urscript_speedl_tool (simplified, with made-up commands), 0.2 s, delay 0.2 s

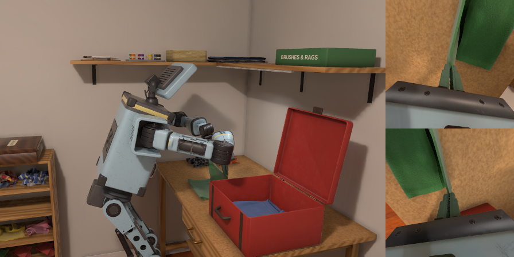R 195 629 1773, 16 99 3, 95 -16 26, 3. L 124 633 2003, 16 99 4, -95 16 -27, 4. Base. Camera 767, 0 21 98, 100 -2 0

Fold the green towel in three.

right: speedl(in_tool([0.000, 0.000, 0.000, 0.00, 0.00, 0.00]), a=5)
right: rq_move(243)
left: speedl(in_tool([0.000, 0.000, 0.000, 0.00, 0.00, 0.00]), a=5)
left: rq_move(243)
set_base([0.000, 0.000, 0.00])
